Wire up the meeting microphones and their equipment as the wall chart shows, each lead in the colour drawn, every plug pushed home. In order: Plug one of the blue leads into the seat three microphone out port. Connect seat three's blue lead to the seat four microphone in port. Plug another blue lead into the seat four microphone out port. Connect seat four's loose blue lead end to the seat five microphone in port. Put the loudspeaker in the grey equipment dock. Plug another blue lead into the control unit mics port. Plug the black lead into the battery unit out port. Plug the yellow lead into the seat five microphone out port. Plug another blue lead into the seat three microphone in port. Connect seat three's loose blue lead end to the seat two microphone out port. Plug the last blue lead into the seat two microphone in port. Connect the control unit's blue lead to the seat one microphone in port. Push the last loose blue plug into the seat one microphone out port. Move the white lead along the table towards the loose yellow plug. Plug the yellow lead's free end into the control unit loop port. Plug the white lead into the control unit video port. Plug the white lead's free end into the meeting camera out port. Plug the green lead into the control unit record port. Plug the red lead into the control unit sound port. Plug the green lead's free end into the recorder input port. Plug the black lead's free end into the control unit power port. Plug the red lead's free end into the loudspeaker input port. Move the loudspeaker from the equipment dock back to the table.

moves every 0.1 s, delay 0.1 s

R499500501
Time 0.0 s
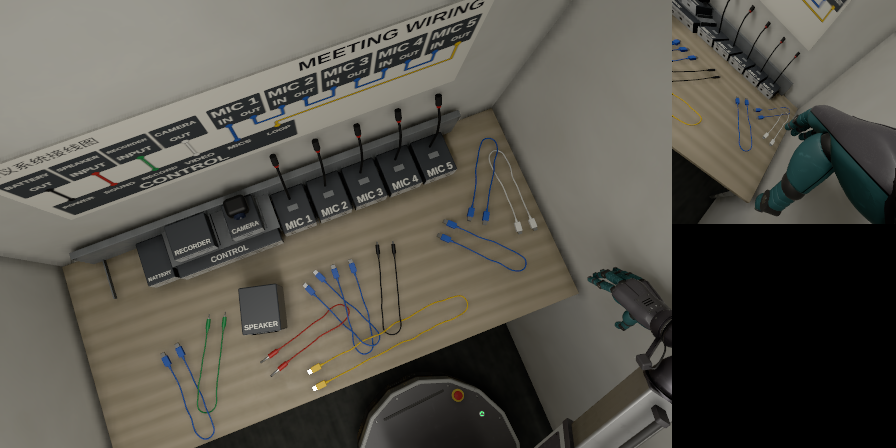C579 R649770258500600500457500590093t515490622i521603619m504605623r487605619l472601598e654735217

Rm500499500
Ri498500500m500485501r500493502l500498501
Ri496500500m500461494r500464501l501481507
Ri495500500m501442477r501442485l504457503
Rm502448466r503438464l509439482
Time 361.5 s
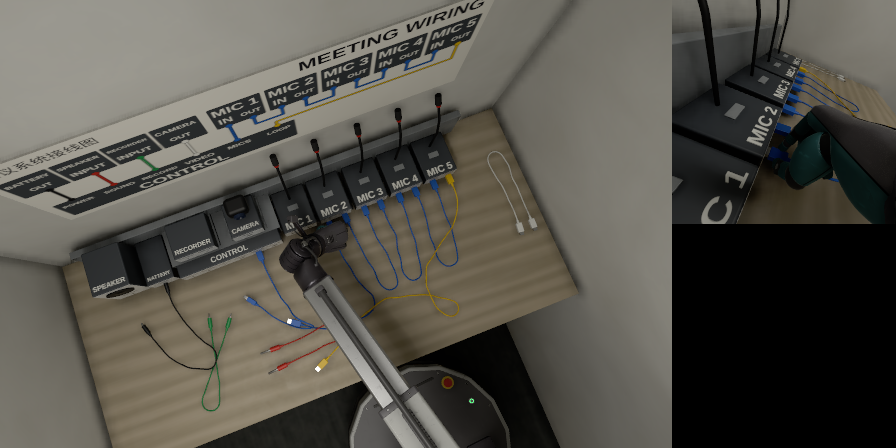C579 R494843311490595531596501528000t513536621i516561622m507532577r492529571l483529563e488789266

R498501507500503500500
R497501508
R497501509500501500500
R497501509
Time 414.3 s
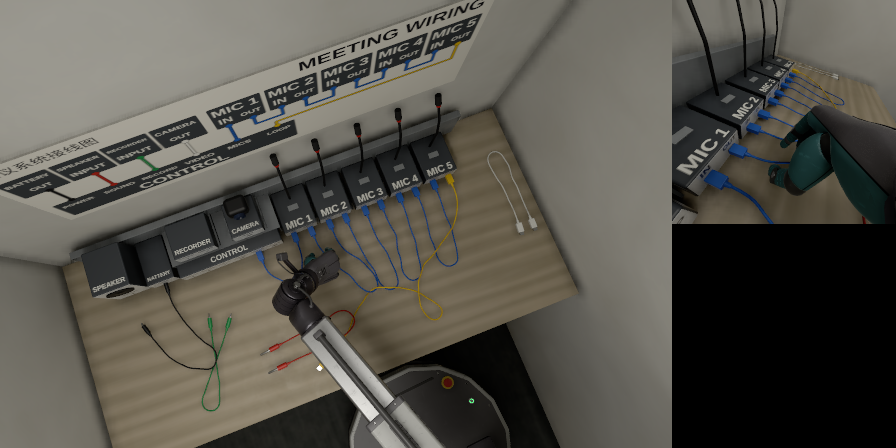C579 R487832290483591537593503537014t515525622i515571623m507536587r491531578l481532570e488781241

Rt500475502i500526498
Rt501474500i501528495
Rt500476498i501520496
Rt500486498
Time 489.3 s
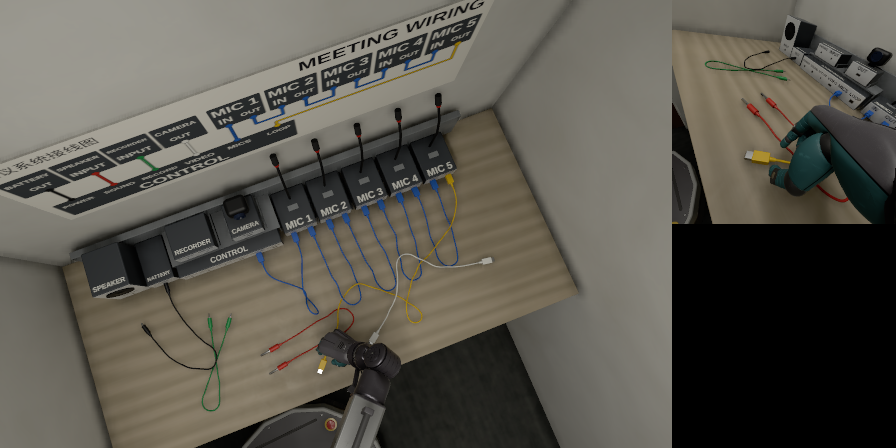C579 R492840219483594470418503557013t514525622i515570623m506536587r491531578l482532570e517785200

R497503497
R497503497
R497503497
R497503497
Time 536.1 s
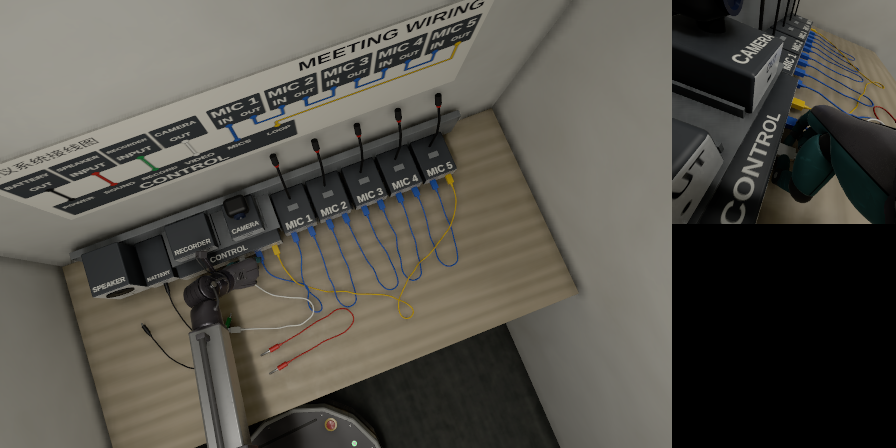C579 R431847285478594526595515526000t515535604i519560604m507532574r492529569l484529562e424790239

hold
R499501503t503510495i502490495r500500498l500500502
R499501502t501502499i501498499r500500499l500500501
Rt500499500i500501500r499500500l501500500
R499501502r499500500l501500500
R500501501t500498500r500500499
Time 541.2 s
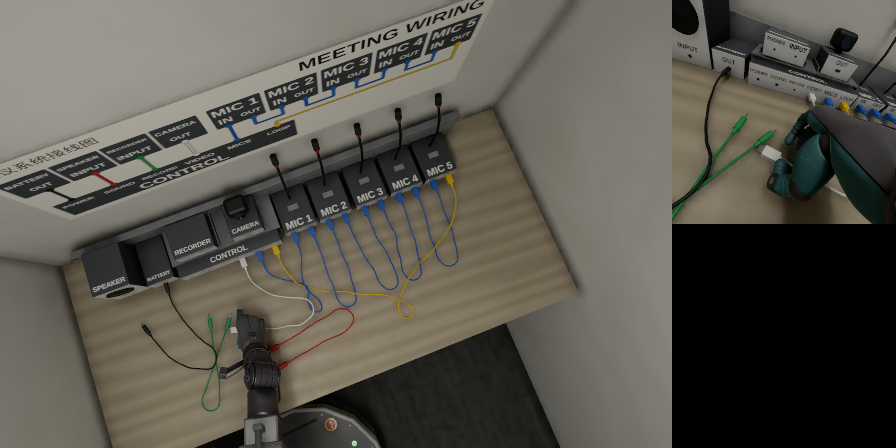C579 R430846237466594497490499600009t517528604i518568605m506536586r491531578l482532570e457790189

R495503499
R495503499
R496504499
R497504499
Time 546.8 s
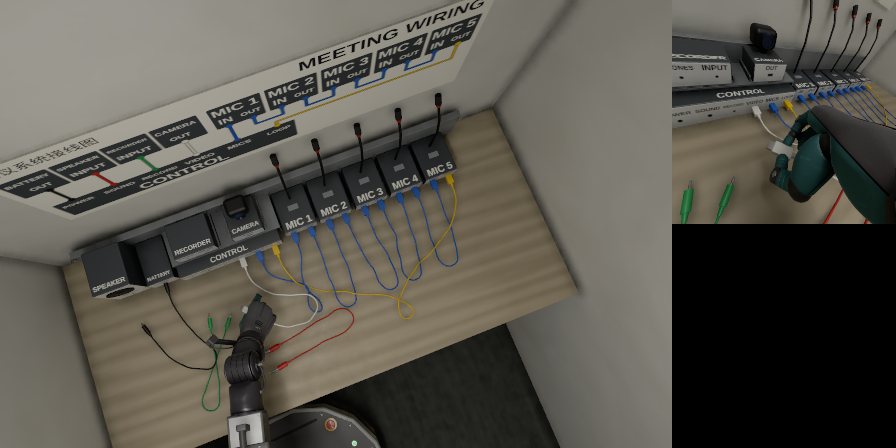C579 R442829253468594512552507585000t518534604i520560604m507531575r492529571l484529562e451774198

R515501530498519501500
R511500531498519501500
R507500532499519501500
R502500533499520501500
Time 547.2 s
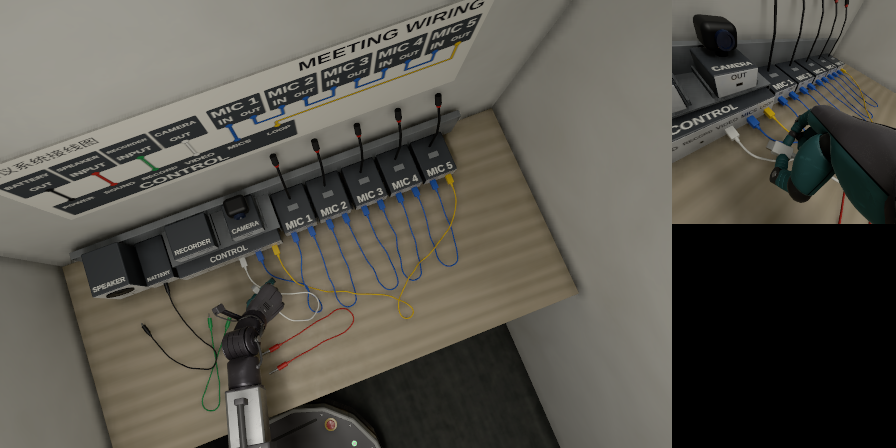C579 R447829266470594518573511567000t518534604i520560604m507531575r492529571l484529562e449774212

R499500533499519501500
R496501534499519501500
R494501533499518501500
R492501531499515501500
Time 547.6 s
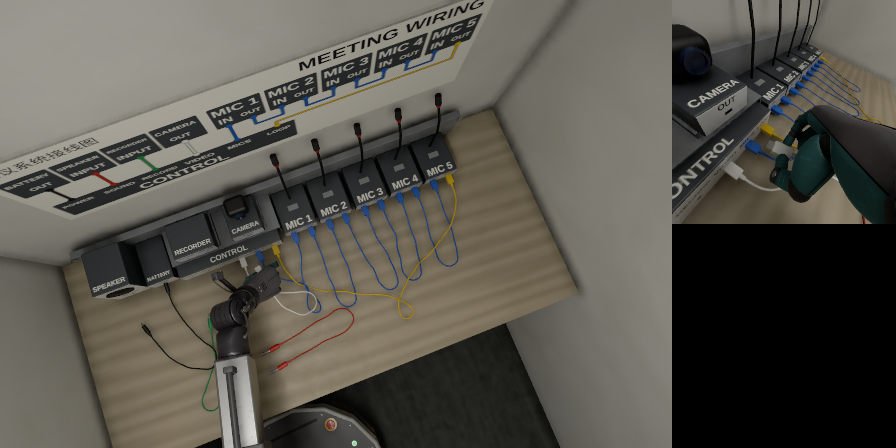C579 R445829280474594524588513545000t518534604i520560604m507531575r492529571l484529562e441774229

R492501528499512501500
R493502523
R495502516
R498501508
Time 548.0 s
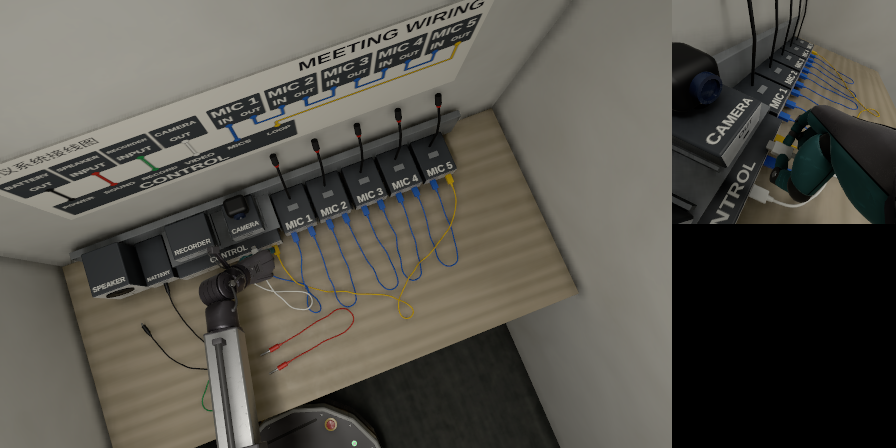C579 R442830289476594526593514535000t518534604i520560604m507531575r492529571l484529562e436775240

hold
hold
R500500500
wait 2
R499500501500501500500
R499500503
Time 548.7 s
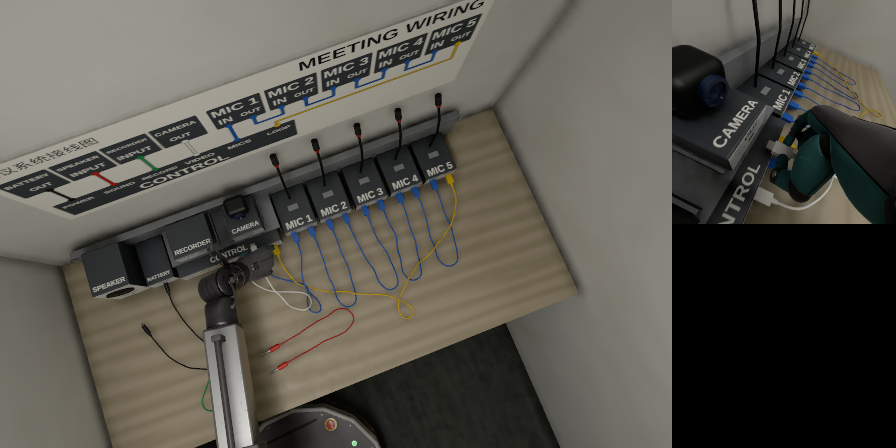C579 R442830290476594526593514535000t518534604i520560604m507531575r492529571l484529562e436775241

R498500505499501500500
R498500506498501500500
R498500505498501500500
R498500505499501500500
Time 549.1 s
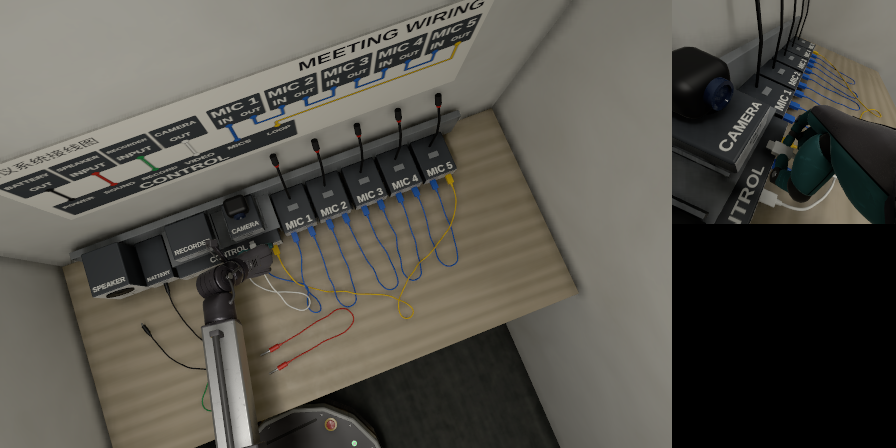C579 R441830292477594524593515533000t518534604i520560604m507531575r492529571l484529562e435774244

R498500505499501500500
R498500505498501500500
R498500505
R498500506500501500500
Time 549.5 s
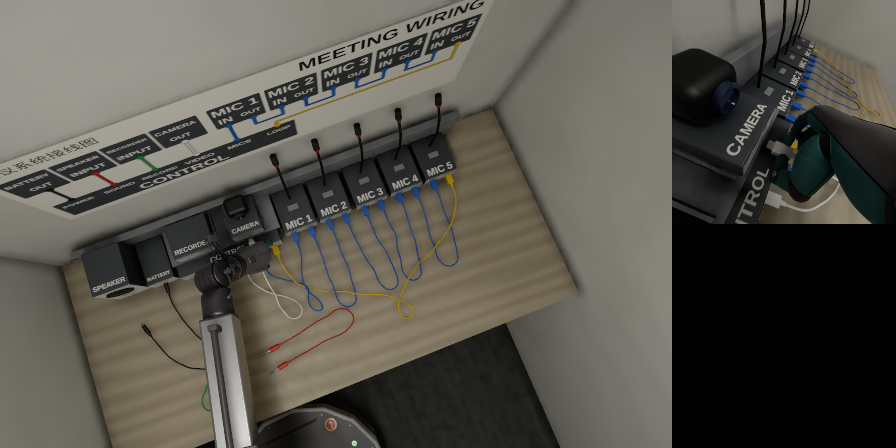C579 R440830294477595523594515532000t518534604i520560604m507531575r492529571l484529562e434774247

R498500505
R498500504500500500500
R499500504
R499500504
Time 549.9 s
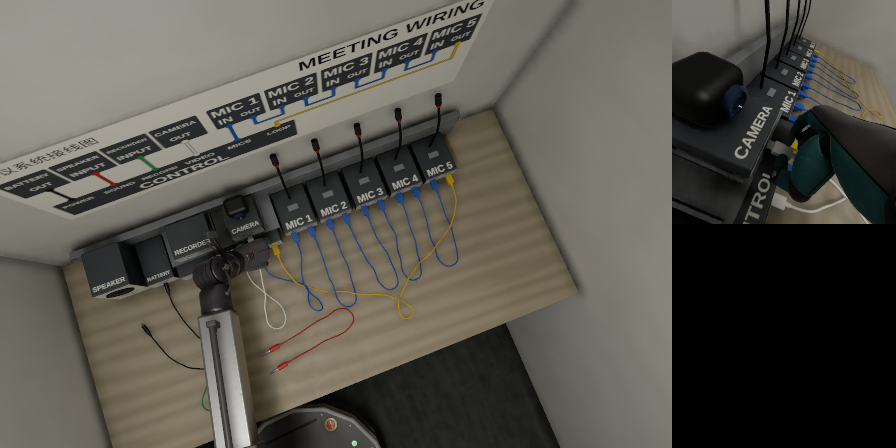C579 R440830296477595523594515531000t518534604i520560604m507531575r492529571l484529562e433774248

R499500503
R499500503
R499500503
R499500504500501500500
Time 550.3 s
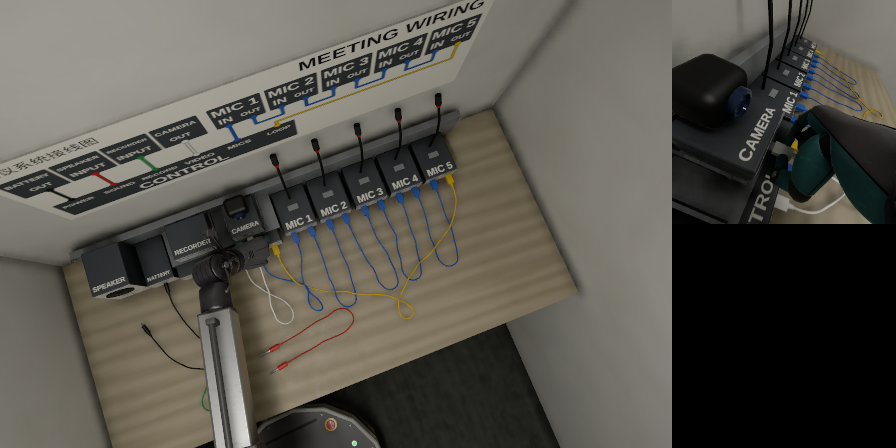C579 R439830296477595523594515531000t517534604i520560604m507531575r492529571l484529562e433774249

R498500504500502500500
R498500505500503500500
R498501506500503500500
R497501507500503500500
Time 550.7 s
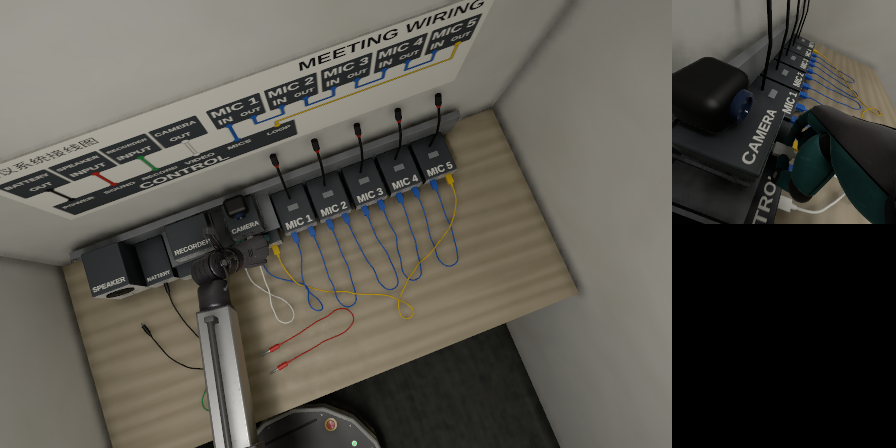C579 R439830297478594524595515528000t516534604i520560604m507531575r492529571l484529562e432774250

R497501507500503500500
R498501507
R498501506500501500500
hold
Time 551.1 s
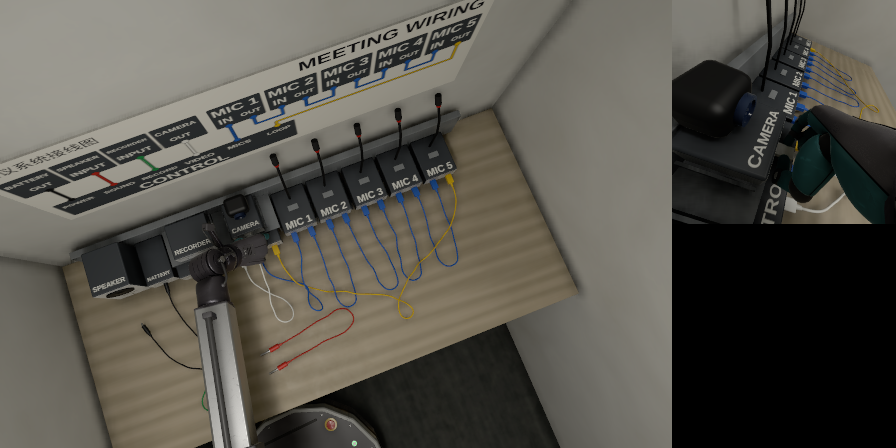C579 R439830299479594525596515525000t515535604i520560604m507531575r492529571l484529562e431775253

hold
hold
R497500504
hold
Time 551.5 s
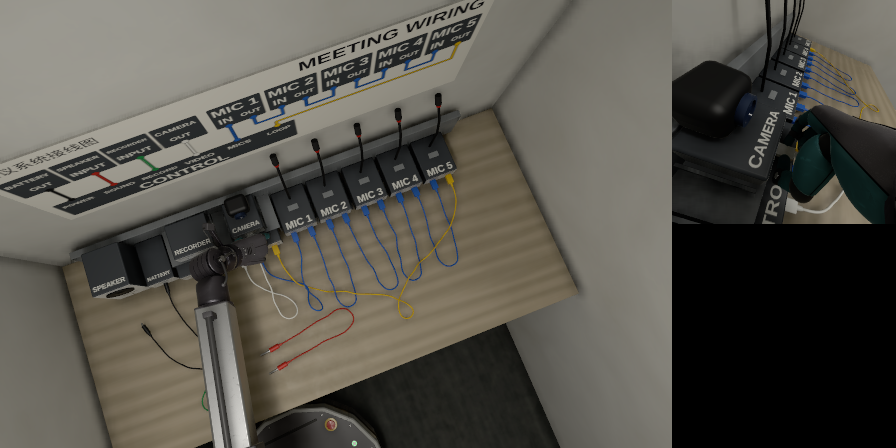C579 R439830299479594525596515524000t515535604i520561604m507531575r492529571l484529562e431775253

Rt505514492i502486492l500500502
R497500503t502506497i501493497r500500499l500500501
R497500502t500499500i501500500r500500501l501500500
R498501501i501500500r500500501l501500500
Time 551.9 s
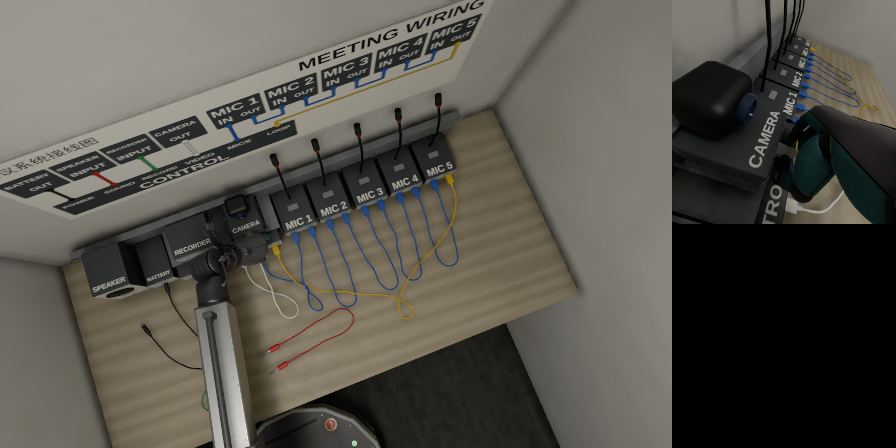C579 R439830299478594525596515525000t514535604i519562605m507531575r492529571l484529562e431775253

R498501501t500499500i500500499r500500499
R499501500t501499500i500500499r500500499
R500500500t501497500i500501500
R502495499t500493500i499505501m500501502r500500501l500501502
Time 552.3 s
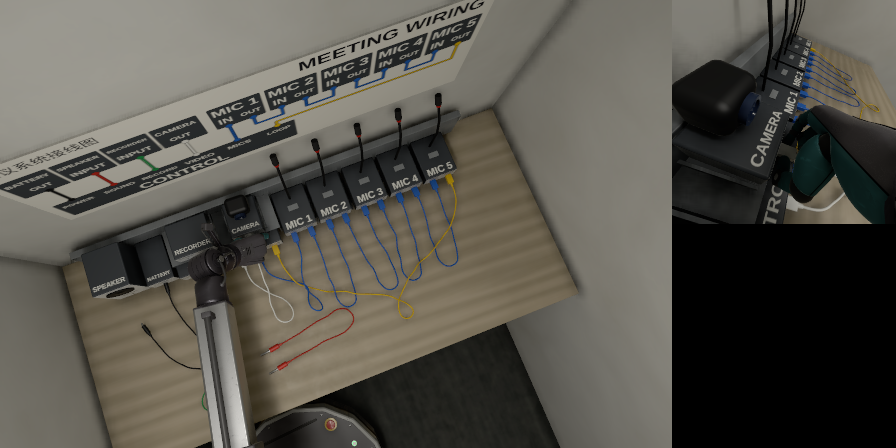C579 R438830299479594525596515525000t515533604i519563604m507531575r492529571l484529562e430775252

R503489497t501493500i498505501m500502507r500501503l499501504
R504484495t502497500m500503508r499502505
R504481495i499501500m500503508r499502504l499502506
R503486497m500501503
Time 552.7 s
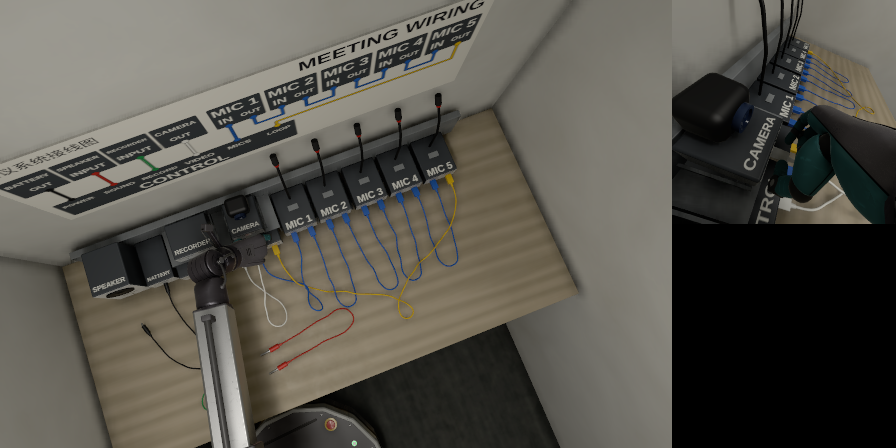C579 R439825297479594525596515525009t516527604i518568605m507534582r492530575l483530565e431771251

Rm500501503r500501502l499502504
Rm500501502l500501502
R500500500l500501502
Rm499501502
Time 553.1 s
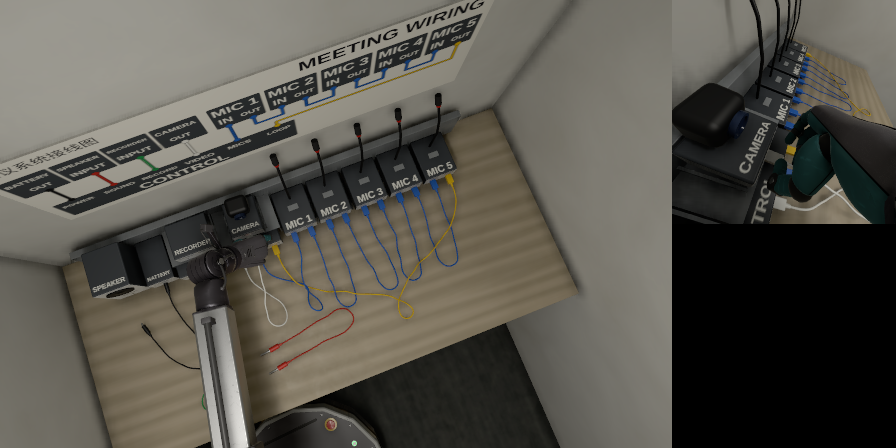C579 R440822297479594525596515525009t517528604i518568605m507535586r491531578l482532570e432768250

Rm499501501
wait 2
R497500493
R493500481
R488499469500505499500
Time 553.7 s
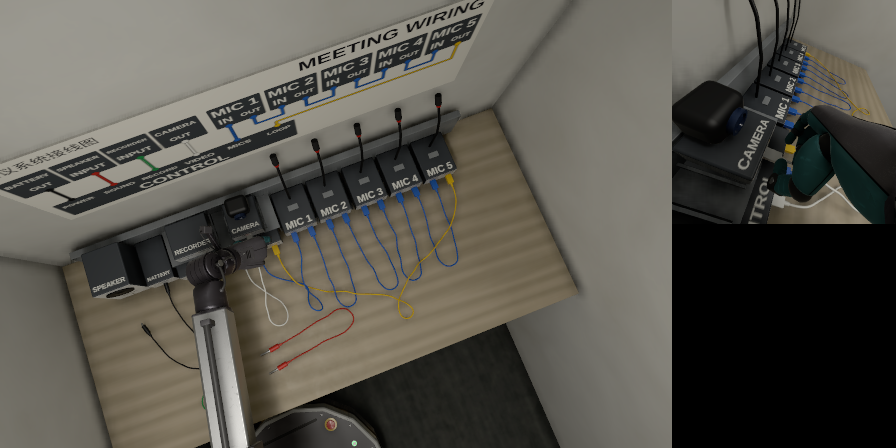C579 R439822295479594525596515525009t517528604i518568605m506536586r491531578l482532570e432768249

R486499461500511498500
R483499457501515497500
R482500455501517497500
R480500453501518497500
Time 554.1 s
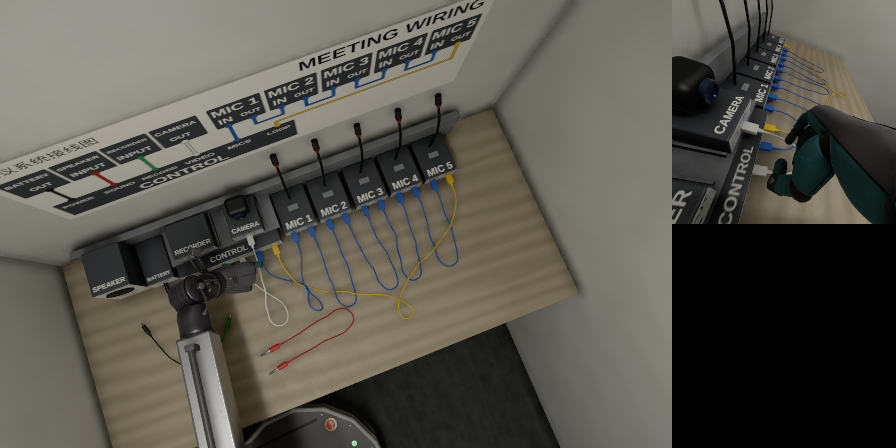C579 R433822276487595530599512506009t517528604i518568605m506536586r491531578l482532570e421768233

R481500453500518497500
R481502454500518496500
R481506454500518496500
R482516457499518497500
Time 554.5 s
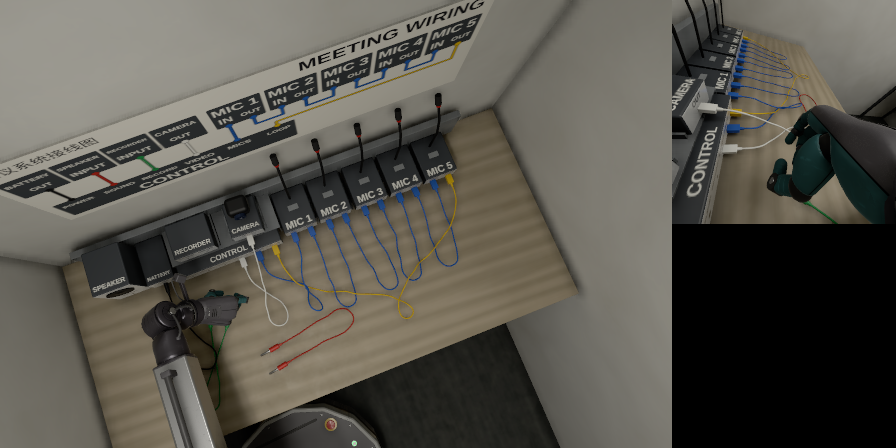C579 R426822259498594533599507484009t517528604i518568605m506536586r491531578l482532570e412769223

R485526462499518497500
R487532469499517497500
R488533474499516497500
R491531479498514498500
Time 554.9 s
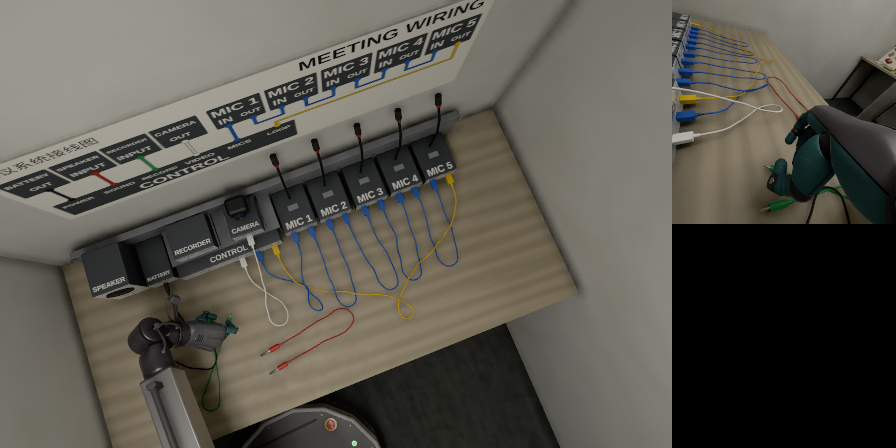C579 R421833243511594532592503461009t517528604i518568605m506536586r491531578l482532570e402778215

R492527482498512498500
R495520487499509498500
R496515491499507499500
R498508495
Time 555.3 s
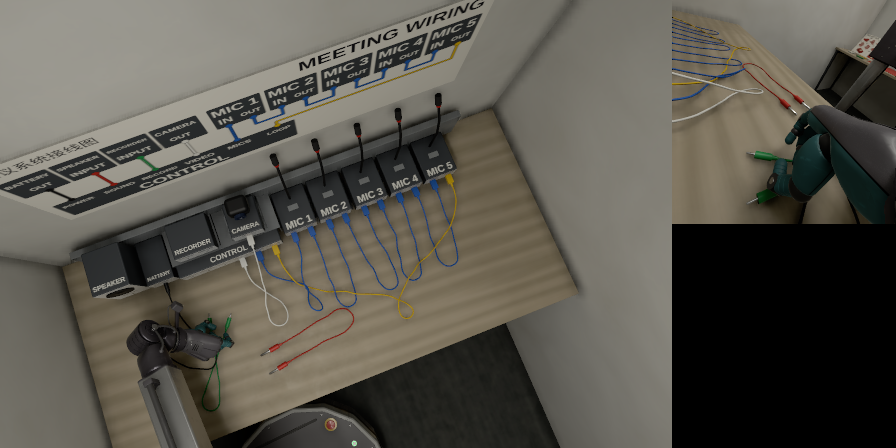C579 R418843236519594529584500446009t517528604i518568605m506536586r491531578l482532570e397790214

hold
hold
R500500501
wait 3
R502501503
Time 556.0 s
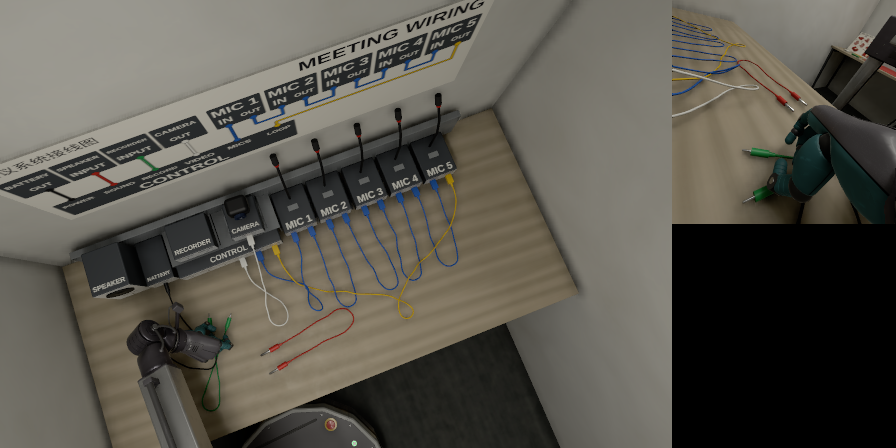C579 R418844235519594528584499445009t517528604i518568605m506536586r491531578l482532570e396790214

R503502505500501500500
R503503506
R503503505
R503503505
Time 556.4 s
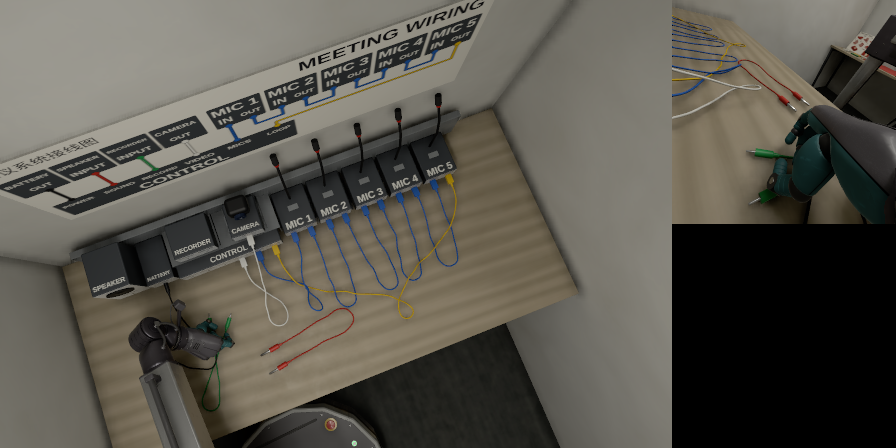C579 R418845237519594528583499445009t517528604i518568605m506536586r491531578l482532570e397791216

R503502505
R503502505500501500500
R503502505
R503503505
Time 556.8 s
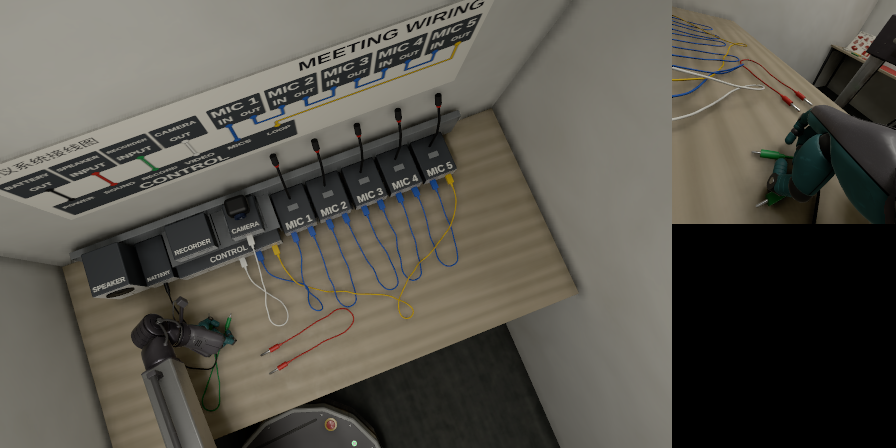C579 R420846239519594528583499444009t517528604i518568605m506536586r491531578l482532570e398792217

R503503505
R503503505500501500500
R503502505
R502503505
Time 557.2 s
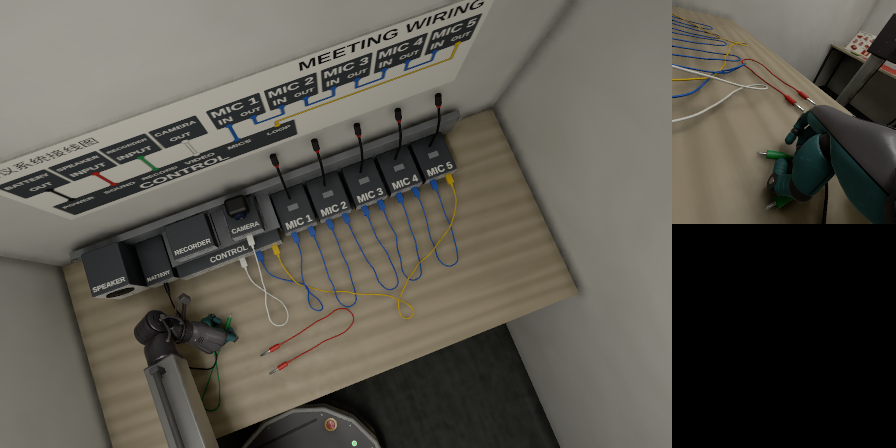C579 R421847241520594528582499443009t517528604i518568605m506536586r491531578l482532570e399793220

R502504504
R502504504
R502504503
R502505502
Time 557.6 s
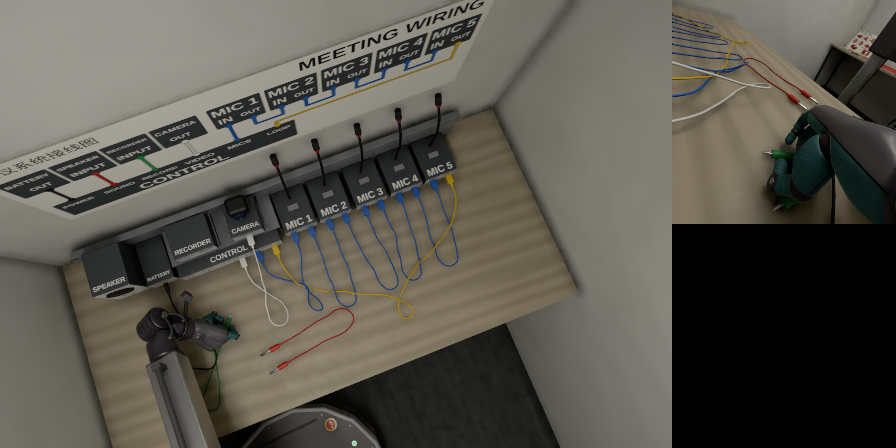C579 R421849242520594528582499443009t517528604i518568605m506536586r491531578l482532570e399795221

R501506502
R500506501
R500505501
R501504501
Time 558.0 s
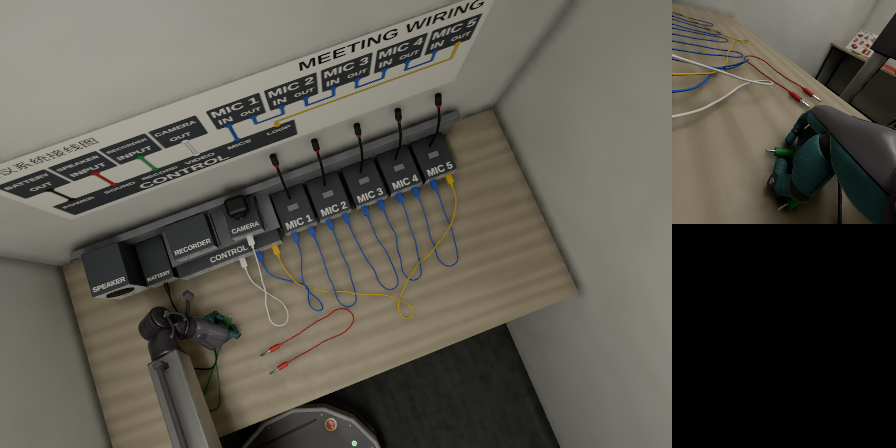C579 R422851242520594528582499443009t517528604i518568605m506536586r491531578l482532570e399797222

R501503501
R500502500
R500503500
hold
Ri500499501
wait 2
Rt500502500i500498500
